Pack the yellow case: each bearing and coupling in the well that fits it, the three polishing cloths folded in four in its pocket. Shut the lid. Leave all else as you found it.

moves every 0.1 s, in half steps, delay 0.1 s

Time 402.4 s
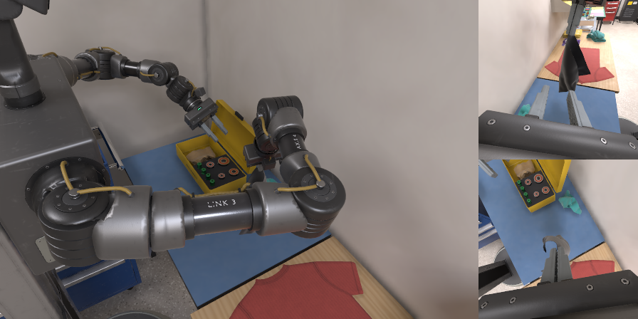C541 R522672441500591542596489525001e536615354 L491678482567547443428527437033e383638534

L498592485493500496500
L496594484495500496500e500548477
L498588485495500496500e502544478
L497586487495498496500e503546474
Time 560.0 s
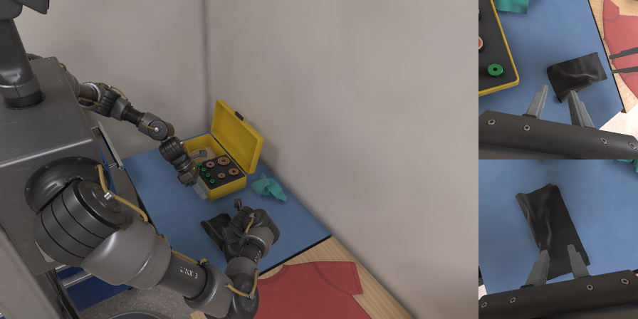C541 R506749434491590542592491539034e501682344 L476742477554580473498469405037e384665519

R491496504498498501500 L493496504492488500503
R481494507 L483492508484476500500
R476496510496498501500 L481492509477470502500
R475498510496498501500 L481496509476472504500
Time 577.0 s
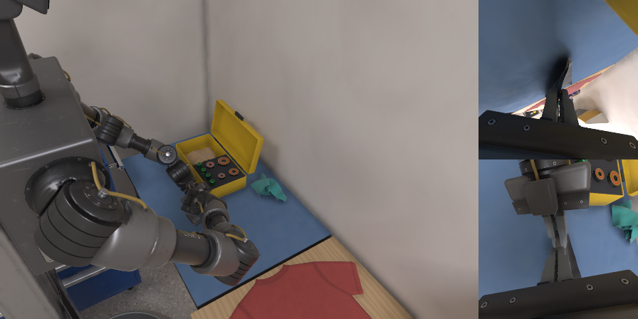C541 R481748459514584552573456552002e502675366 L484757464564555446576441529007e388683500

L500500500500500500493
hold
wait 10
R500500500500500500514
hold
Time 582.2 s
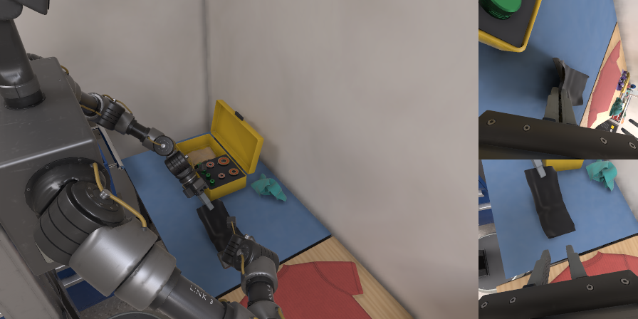C541 R507730405499581558589474538029e517659306 L481754472558573464547434442002e387674511

R549506420503500511500 L493500519509504498500
R547506420502500509500 L493502517506502502500
R543508427502500507500 L494502515
R536508437502500507500e494468461 L494502513
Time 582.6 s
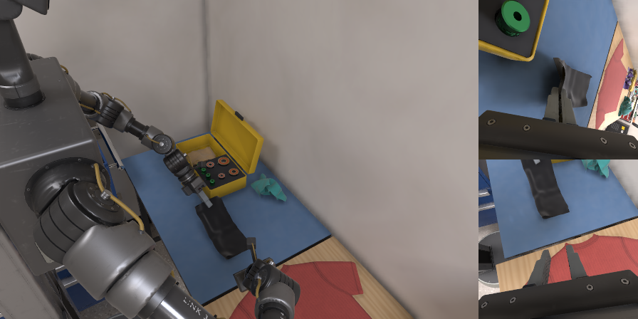C541 R517731389493580560591480537029e516652292 L480755476558575467545437436002e386672513

R528506450 L495502509502500501500
R523502463501500504500 L496502507
R512502480
hold
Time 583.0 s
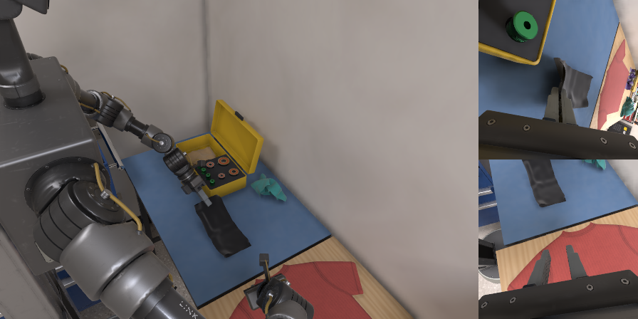C541 R523732380490579561591483537029e515647285 L479755478557575467545438436002e386672513

R500500500
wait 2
L507492491505502504500
L511484482511502507500
L518478472516502511500
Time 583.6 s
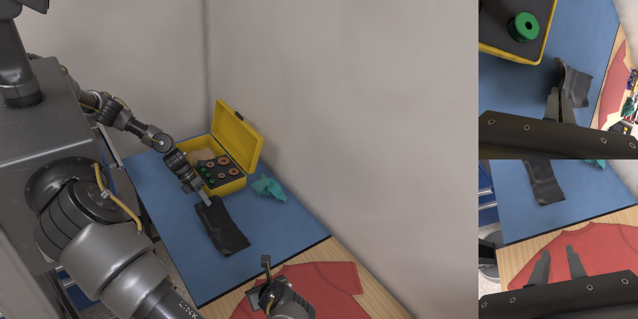C541 R523732380490579561591483537029e514647285 L480754477556577469545440434002e388671514

L519476468517502513500
L522476467519502514500e555490495
L521478468521502514500e562490492
L521482468523502515500
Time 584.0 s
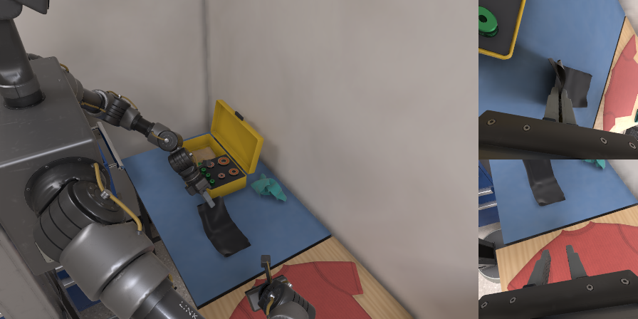C541 R523732380490579561591483537029e514647285 L483750471550583476549451428002e394670513

L521486468523502515500
L522488467522502517500
L519492468522502517500
L521496468523502515500
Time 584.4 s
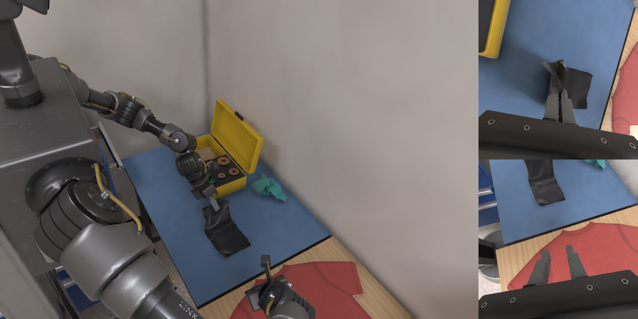C541 R523732380490579561591483537029e514647285 L487747465541591490552468421002e408670508

L519500468523502515500
L521504468523502515500
L519508468523502515500
L519510468523502515500
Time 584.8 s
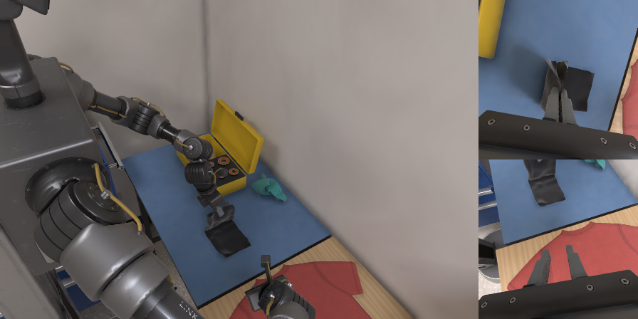C541 R523732380490579561591483537029e515647285 L492747458530595506553488416002e427670494

L519514468523500515500
L519518470523500515500
L519522470523500515500
L516520473520500512500
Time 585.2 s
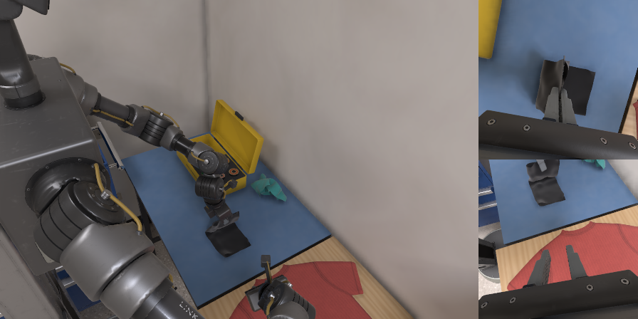C541 R523732380490579561591483537029e515647285 L496750451520596521553507415002e440669477

L513518477518500509500
L509516482514500508500
L508510486511500507500
hold
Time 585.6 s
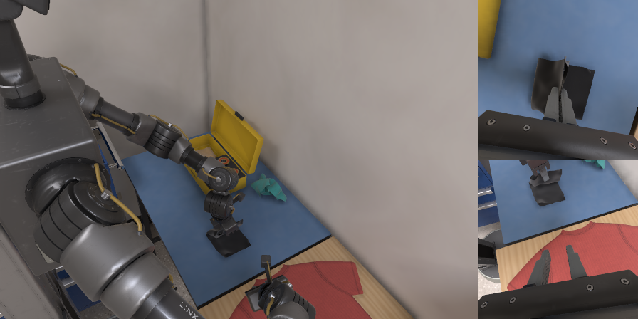C541 R523732379490579561591483537029e515647285 L499754447513594532552521417002e446668464

L501502498e508494494
L499502502
hold
hold
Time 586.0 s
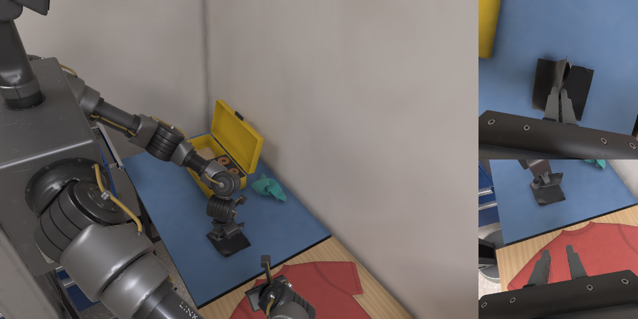C541 R523732380490579561591483537029e515647285 L499755446512594533552522417002e447667463

hold
hold
Le481518501
Le466534501
Le461542500
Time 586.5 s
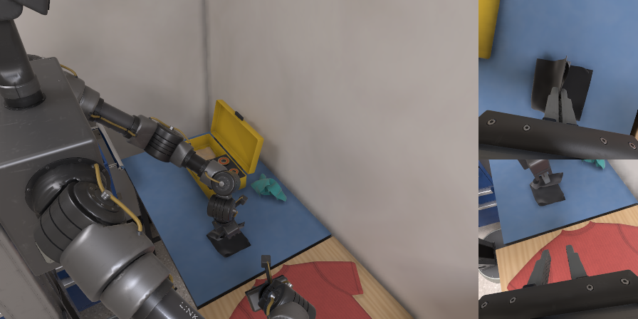C541 R523732379490579561591483537029e514647285 L499754446512594532551522417002e444670463

Le461542500
Le459540497
Le460538495
Le460534495
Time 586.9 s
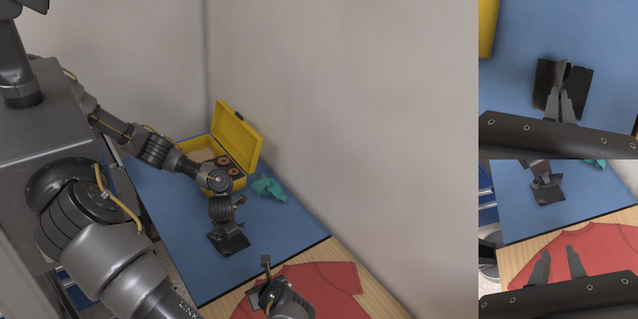C541 R523732380490579561591483537029e514647285 L499754446512594532552522417002e438676463

Le460532495
Le462528494
Le466526495
L501500498e472522494
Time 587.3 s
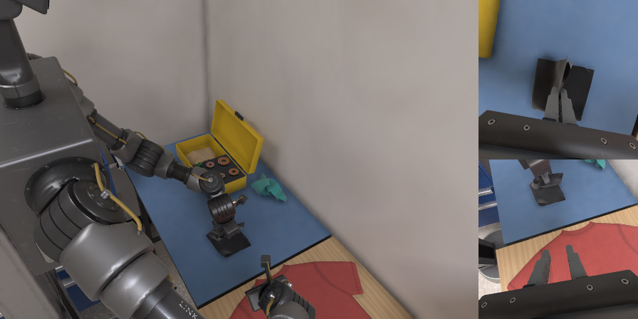C541 R523732380490579561591483537029e514647285 L499754446512594532552522417002e429684461

L502506494502500499500e489510493
L505512491504500501500
L506518485504500501500
L509522484503500503500
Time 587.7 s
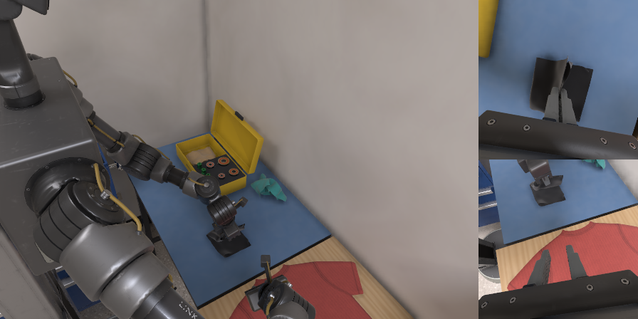C541 R523732380490579561591483537029e514647285 L500757445511593534552524418002e429684459

L507522481503500503500
L507522483505502504500
L504520487
L505516491504500501500
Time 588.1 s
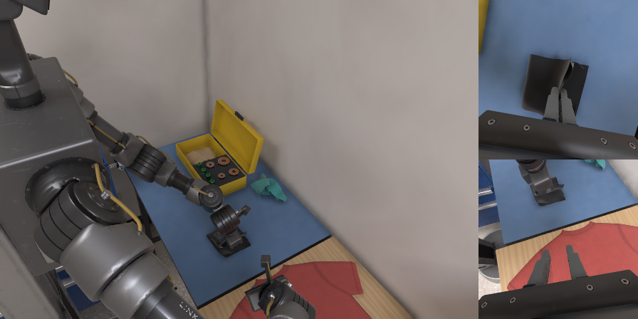C541 R523732379490579561591483537029e514647285 L501761441509592537551528418002e434682454

L504514493
L504510495502500501500
L501506496
hold
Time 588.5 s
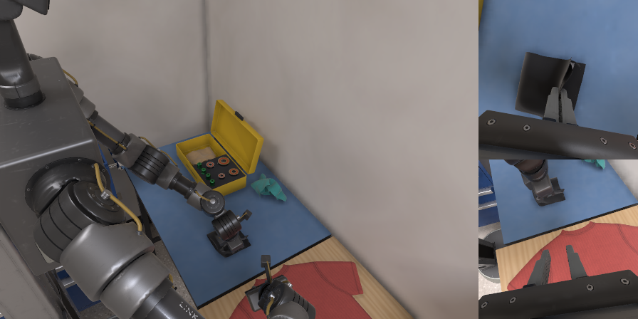C541 R523732380490579561591483537029e514647285 L502764440509592538551529419002e436680451

hold
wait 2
L501498498500500500510
L501498496500500500520
L502496494
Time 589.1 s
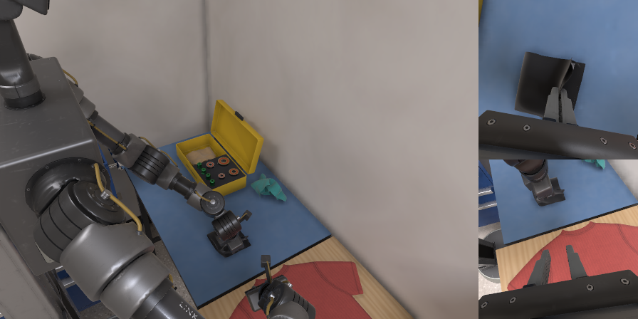C541 R523732380490579561591483537029e514647285 L502764440509592538551529419002e436680450

L504494495500500500518
L502482494498500499500
L500470494495500496500
L497458497491500495500
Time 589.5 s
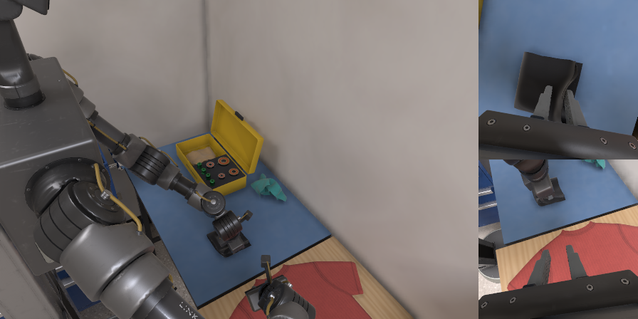C541 R523732379490579561591483537029e514647285 L503761439509592537551528418023e435681452

L494452500489500493507
L491452510488500492500
L485456519486500492504
L482462528486500492500
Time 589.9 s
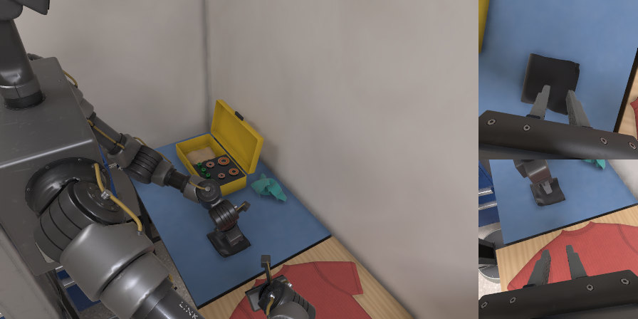C541 R523732380490579561591483537029e514647285 L502753439514594531552520417030e429685456

L480468534486498492504
L478482542485498496500
L476496543485496502504
L475508545486496505500
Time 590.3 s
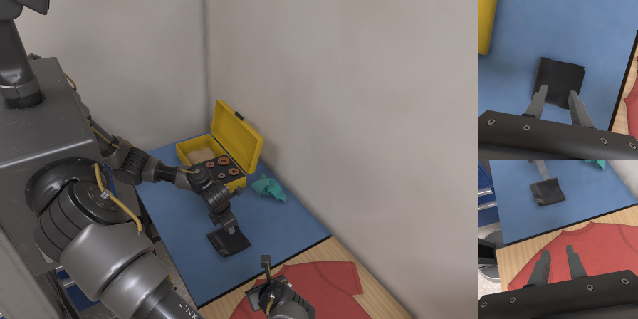C541 R523732380490579561591483537029e514647285 L498746445518596521553508416038e418691460

L478514542488496507500
L480516536490496506500
L483512531490498506503
L485508525493498504500
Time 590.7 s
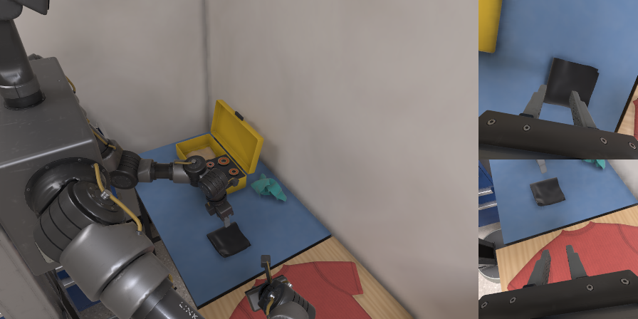C541 R523732380490579561591483537029e514647285 L493748453514598512555502417042e413694458

L491506518493498502500
L495504511
hold
hold
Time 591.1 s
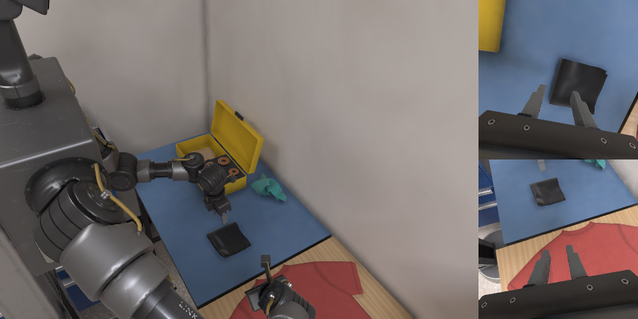C541 R523732380490579561591483537029e514647285 L491750457512599507556499417045e411694457

hold
L500504500492502498500e500500500
L500508500483502493500e497502495
L499512502475504491500e493504488
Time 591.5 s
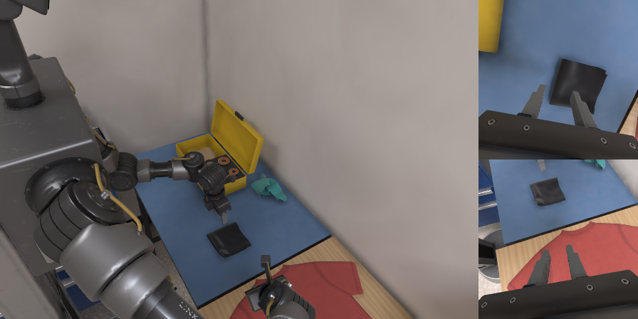C541 R523732379490579561591483537029e514647285 L491750458514599502555494417045e411694457

L499514502474504491500
L501514502472504490500
L501514502472504490500
L499514502470504490500
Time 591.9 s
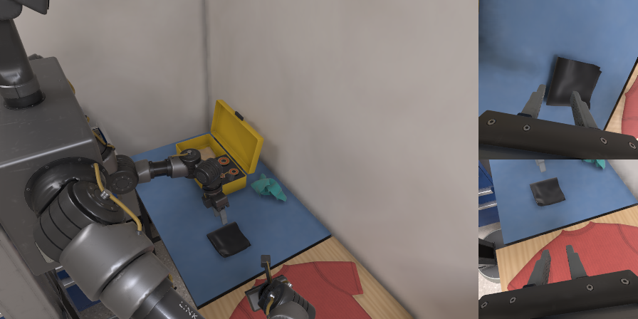C541 R523732380490579561591483537029e515647285 L491753458521596482551474418045e411695454

L499514504470504490500
L499512504470504490500
L501510502472506488500
L501512502472506488500
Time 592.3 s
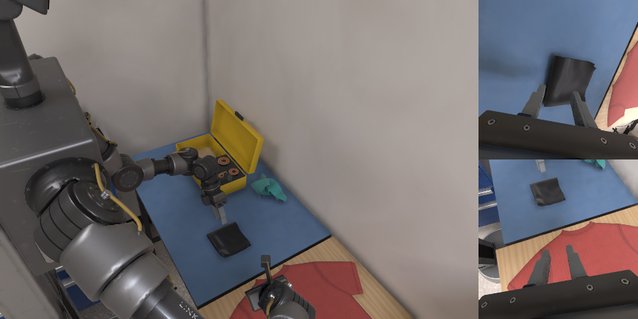C541 R523732380490579561591483537029e514647285 L491756458527588462546453424045e414693457

L502512501474504491500
L501520498481502495500
L503528497
L504532495498500499500
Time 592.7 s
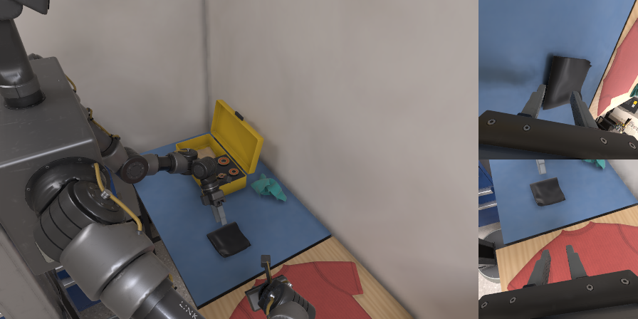C541 R523732380490579561591483537029e514647285 L492759458530581450542441431045e416691462

L504526495
L504514493
L505506491
L507502489
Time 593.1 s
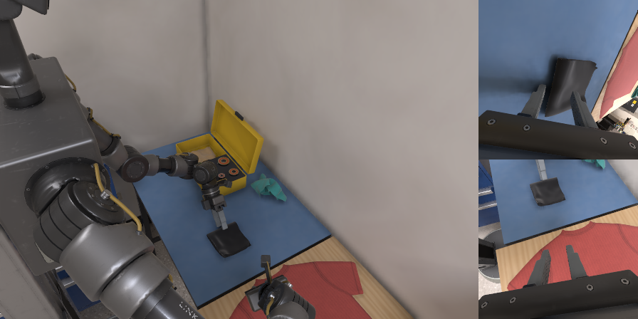C541 R523732380490579561591483537029e514647285 L493764457530581450542441431045e416691463

L506502487
L508502488
L508502488
L508502488
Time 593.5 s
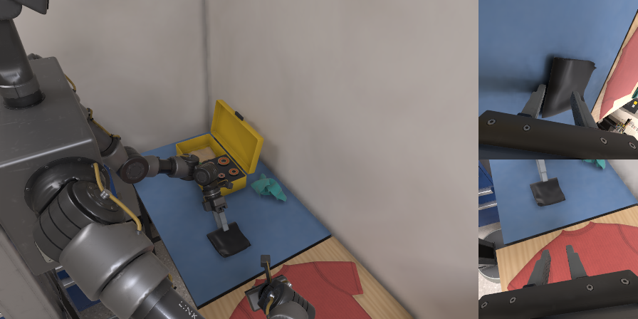C541 R523732380490579561591483537029e515647285 L494764455530581450542442430045e417691462

L508502488
L505502489
L505502489
hold
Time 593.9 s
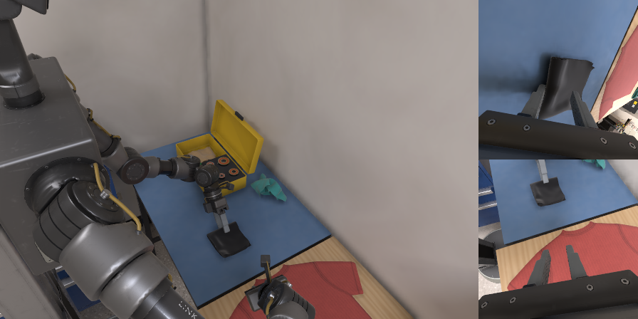C541 R523732380490579561591483537029e514647285 L494764454530581450542442430045e417691461

hold
hold
L500502500499500498494
L499504502499500498488
L499506504
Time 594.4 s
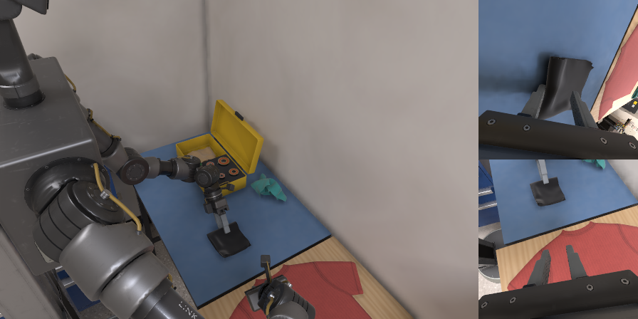C541 R523732380490579561591483537029e514647285 L495764453531581450542442430045e417691461

L498506506500500500492
L496502507
L496502505500500500495
L496504505
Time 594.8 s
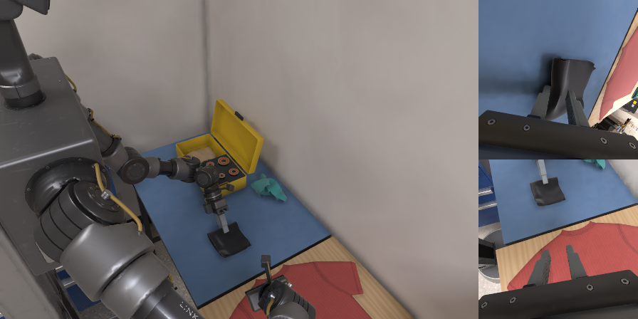C541 R523732379490579561591483537029e514647285 L494765454531581450542441431029e417691462

L499504504500500500496
hold
L501502498500500500496
L501502496
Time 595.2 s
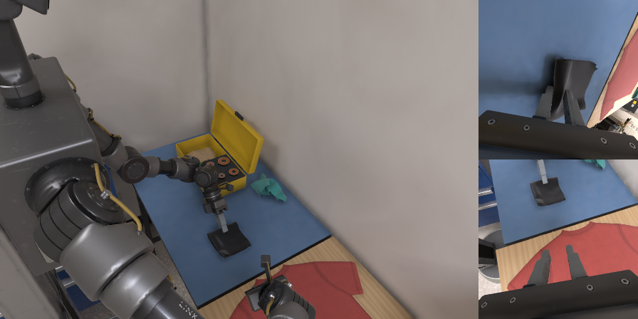C541 R523732380490579561591483537029e514647285 L494765455531581450542441431020e417691462

L502504494500500500496
L503502497
L503502497500500500496
L503504497
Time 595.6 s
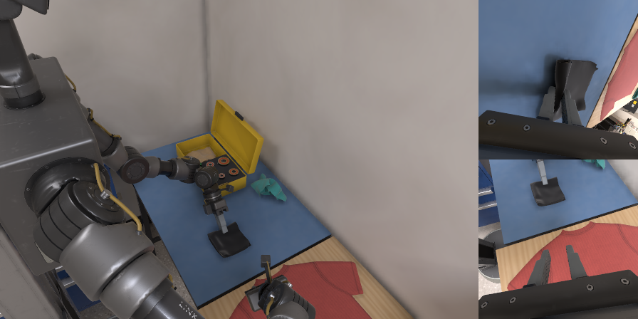C541 R523732380490579561591483537029e515647285 L494766454531581450542441431013e417691462

L502504494500500500495
L502506494
L502506494
hold
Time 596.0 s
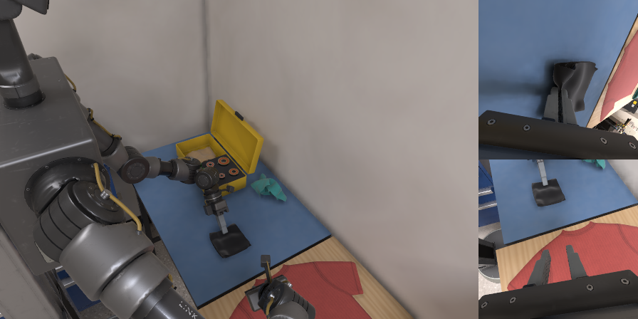C541 R523732380490579561591483537029e515647285 L495767453531581450542441431003e417691462

L502502499498500499495
hold
hold
hold
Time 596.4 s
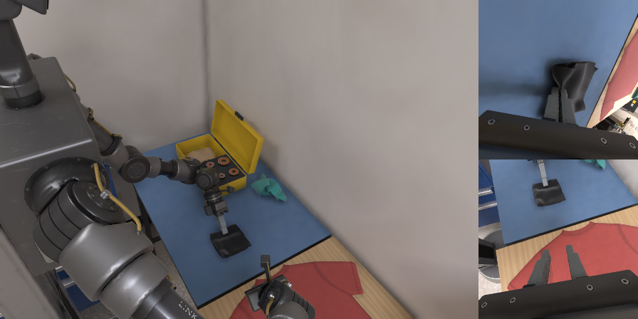C541 R523732380490579561591483537029e515647285 L495767453531581449542441431002e418690462

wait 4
L500500500
hold
hold
hold
L499492504
L498484508
